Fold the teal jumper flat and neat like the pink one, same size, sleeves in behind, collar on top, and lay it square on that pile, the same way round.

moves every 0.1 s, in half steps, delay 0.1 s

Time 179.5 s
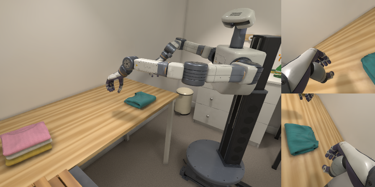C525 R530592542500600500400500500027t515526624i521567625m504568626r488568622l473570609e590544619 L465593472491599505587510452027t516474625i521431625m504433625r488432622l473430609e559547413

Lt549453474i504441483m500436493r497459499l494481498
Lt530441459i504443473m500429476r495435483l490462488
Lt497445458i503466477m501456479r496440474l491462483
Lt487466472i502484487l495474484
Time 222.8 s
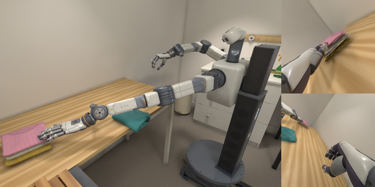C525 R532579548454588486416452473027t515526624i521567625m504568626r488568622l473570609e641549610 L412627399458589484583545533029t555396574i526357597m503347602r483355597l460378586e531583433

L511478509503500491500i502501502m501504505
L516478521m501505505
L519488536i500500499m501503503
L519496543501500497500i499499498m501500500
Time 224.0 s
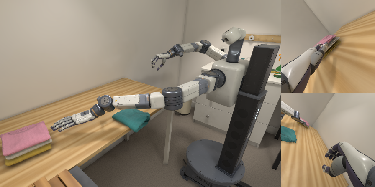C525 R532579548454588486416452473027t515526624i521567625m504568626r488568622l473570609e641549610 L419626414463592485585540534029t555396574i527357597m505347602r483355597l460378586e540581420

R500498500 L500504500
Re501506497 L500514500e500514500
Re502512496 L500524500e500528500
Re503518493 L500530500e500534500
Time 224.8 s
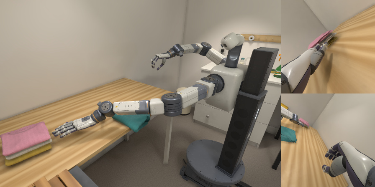C525 R532579548455588486416452473027t515526624i521567625m504568626r488568622l473570609e642554608 L419636414463592485585540534029t555396574i527357597m505347602r483355597l460378586e540591420

L500510500e500514500
L500504500e500504500
hold
hold
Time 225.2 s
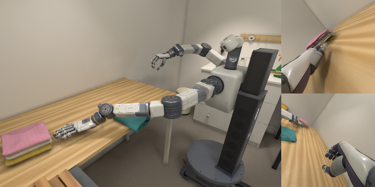C525 R532579548454588486416452473027t515526624i521567625m504568626r488568622l473570609e642555608 L419637414463592485585540534029t555396574i527357597m505347602r483355597l460378586e540592420

hold
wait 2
L497498499
L493496497499500503500
L492494496
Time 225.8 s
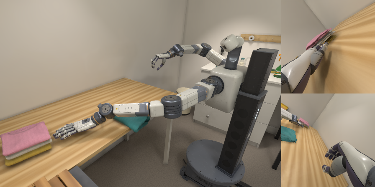C525 R532579548454588486416452473027t515526624i521567625m504568626r488568622l473570609e642555608 L419637414463591485585540534029t555396574i527357597m505347602r483355597l460378586e539592421

L492496496499500503500
L491498497
L489500495
L489500495
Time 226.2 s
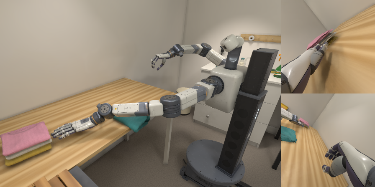C525 R532579548454588486416452473027t515526624i521567625m504568626r488568622l473570609e642555608 L417636413461591485584542534029t555396574i527357597m505347602r483355597l460378586e538592423

L489500495
L489500495m499499499
L489500495
L489502495
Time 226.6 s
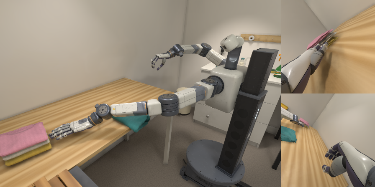C525 R532579548454588486416452473027t515526624i521567625m504568626r488568622l473570609e642555608 L414636412461591485584542534029t555396574i527357597m504347602r483355597l460378586e536592426

L488502496
L488500496
L489500495
L491500497
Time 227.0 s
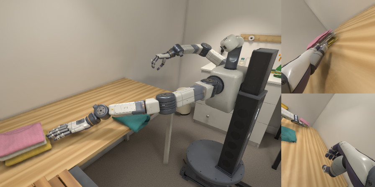C525 R532579548454588486416452473027t515526624i521567625m504568626r488568622l473570609e642555608 L412636411461591485584542534030t555396574i527357597m504346602r483355597l460378586e533592429

L491502497m501500500
L488502496
L488500496
L489500495
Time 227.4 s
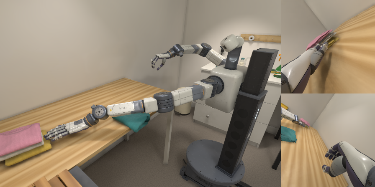C525 R532579548454588486416452473027t515526624i521567625m504568626r488568622l473570609e642555608 L410636410461591484584542534030t555396574i527357597m504346602r483355597l460378586e530592434

L491500497499500503500
L492500498
hold
hold
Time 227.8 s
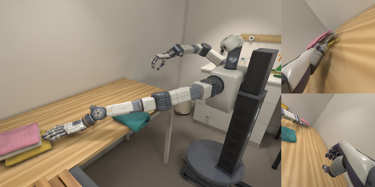C525 R532579548454588486416452473027t515526624i521567625m504568626r488568622l473570609e642555608 L408636409460590484584543534030t555396574i527357597m505347602r483355597l460378586e529593438

hold
L500502500
L500506500
L501512502
L503514501
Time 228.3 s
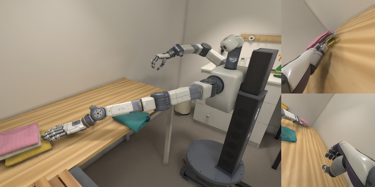C525 R532579548454588486416452473027t515526624i521567625m504568626r488568622l473570609e642555608 L408637409460590484584543534030t555396574i527357597m505346602r483355597l460378586e528594438

L502512499
L502510499i500501501
L500510500m499502502
Li500501502r499502502
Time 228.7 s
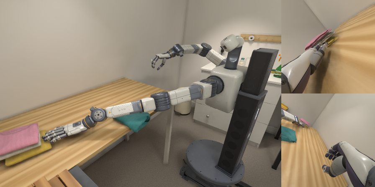C525 R532579548454588486416452473027t515526624i521567625m504568626r488568622l473570609e642555608 L408639410459590484583544533031t555396574i527355595m505345600r483354596l460378586e528595438

Lm499503503
Li500502503r499502503
L502508499m499503504
L503510501i500503503r500503503
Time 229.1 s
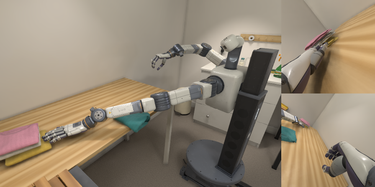C525 R532579548454588486416452473027t515526624i521567625m504568626r488568622l473570609e642555608 L408639410458589484583545533031t555396574i527355595m505345600r482354596l460378585e528595438

L506510501m499504504r500503503
L508508502m499504504
L511508505i500503504m499504505r499503504
L514508507i500504505
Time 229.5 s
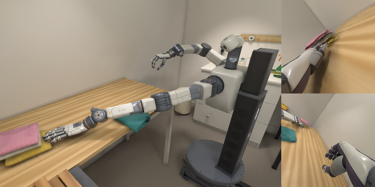C525 R532579548454588486416452473027t515526624i521567625m504568626r488568622l473570609e642555608 L408639410458589484583545533031t555396574i527355595m504345600r482354595l460378585e530594435

L514508507m499505506r500504505
L516508506
L517510508m500506507
L518510509m500506506
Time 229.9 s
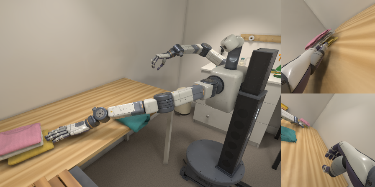C525 R532579548454588486416452473027t515526624i521567625m504568626r488568622l473570609e642555608 L411639411458590484583545533031t555396574i527355595m504345600r482354596l460378585e533592429

L518508509i500505505
L518508509m500506507
L518510509i500505506m500507507r500504505
L519510511i500505506
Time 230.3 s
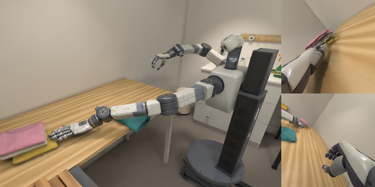C525 R532579548454588486416452473027t515526624i521567625m504568626r488568622l473570609e642555608 L415639413458589484583545533031t555396574i526356595m504345600r482354596l460378585e537592424

L518510509m500507508r500504504
L516510509m500507508r500505505
L514510507i501506506r500504504
Lr501506505
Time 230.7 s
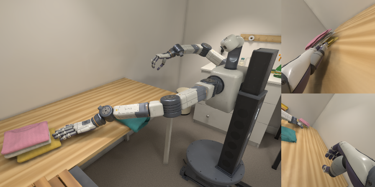C525 R532579548454588486416452473027t515526624i521567625m504568626r488568622l473570609e642555608 L418639414458589484583545533030t555396574i526356596m504346601r482355597l460378585e540592420

hold
Lm500507507
Lr501506506
L502512503m500507507r501505505
L505510504503500493500
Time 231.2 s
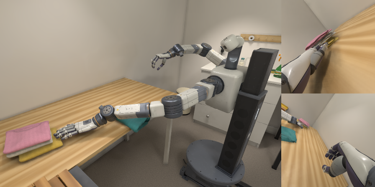C525 R532579548454588486416452473027t515526624i521567625m504568626r488568622l473570609e642555608 L419639415458589484583545533030t555396574i527357597m504347602r482356597l460378585e540592420

L509508506
L516506509502500492500
L519506511503500491500r500504505
L525506512505500489500i500505505r500504505
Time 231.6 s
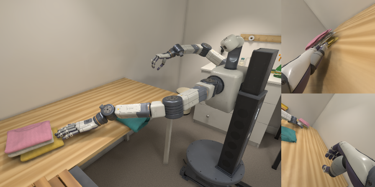C525 R532579548454588486416452473027t515526624i521567625m504568626r488568622l473570609e642555608 L421638416460590484584543534029t555396574i527357597m504347602r483356598l460378585e542592418

L529504515505500489500r500505506
L533504517504500488500r500505506
L534502518504500488500i500504505r500504505
L537502519506500487500r500503504
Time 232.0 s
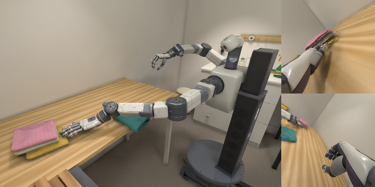C525 R532579548454588486416452473027t515526624i521567625m504568626r488568622l473570609e642555608 L427637419465593486586538535029t555396574i527358598m504347602r482356599l460378585e546592414

L537502519506500487500
L538500518504500485500i500503504r501503503
L538500518504500485500m500506506r501505505
L538498518507500486500i500505505m500505506r501504504
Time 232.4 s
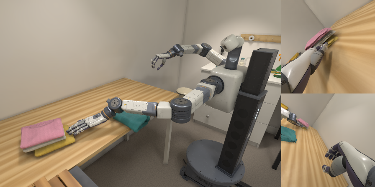C525 R532579548454588486416452473027t515526624i521567625m504568626r488568622l473570609e642555608 L435635423471595488588531535029t555396574i527358599m504347602r482356599l460378585e550592410

L537498519507500486500i500503502r500502502
L537498519506500487500
L538498521504500485500i500502502
L537496519506500487500i500498498m500505505r500501501
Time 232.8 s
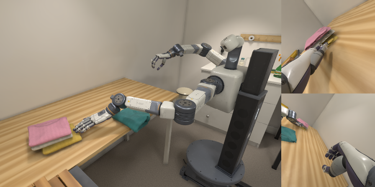C525 R532579548454588486416452473027t515526624i521567625m504568626r488568622l473570609e642555608 L443633427478597491590524536028t555396574i527360601m504347602r482357599l460378585e553592408

L537494516506500487500i500497497m500504505r500501500
L535494517505500489500i500497496r500498497
L534494518502500492500i500498498m500497497r500497497
L535498517501500494500m500497496
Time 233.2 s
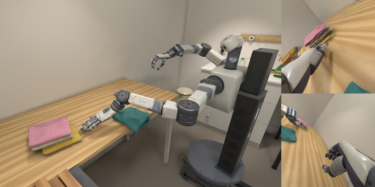C525 R532579548455588486416452473027t515526624i521567625m504568626r488568622l473570609e642555608 L451632431485599495592516537028t555396574i527357597m504350606r482357599l460378585e556592406

L535502517m500497496
L535504517m500497496
L534506516m500497496
L533506517
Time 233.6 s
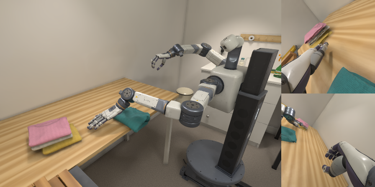C525 R532579548454588486416452473027t515526624i521567625m504568626r488568622l473570609e642555608 L458632434487599495592514537028t555396574i527357597m504349605r482355597l460378585e560592403

L529506515
L526506514
L524506511
L518506509
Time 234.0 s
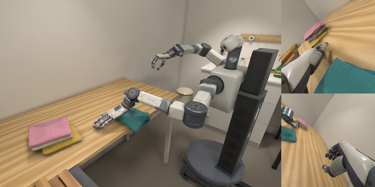C525 R532579548455588486416452473027t515526624i521567625m504568626r488568622l473570609e642555608 L465634438487599495592514537028t555396574i527357597m504349606r482355597l460378585e563592401

L514506507
L511506505
L508504504
L504502502
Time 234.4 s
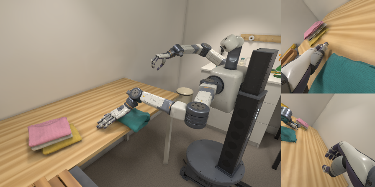C525 R532579548454588486416452473027t515526624i521567625m504568626r488568622l473570609e642555608 L468635439487599495592514537028t555396574i527357597m504349606r482355597l460378585e564591401

hold
hold
L491498494499502503500
L481496489499504506500
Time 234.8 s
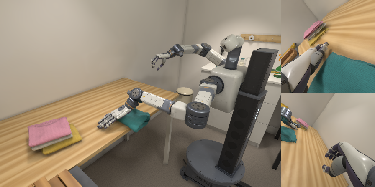C525 R532579548454588486416452473027t515526624i521567625m504568626r488568622l473570609e642555608 L467635439486599495592515537028t555396574i527357597m504349606r482355597l460378585e564591401

L473494484498504508500
L466492482495504511500
L460494479493506512500
L454496478496506512500
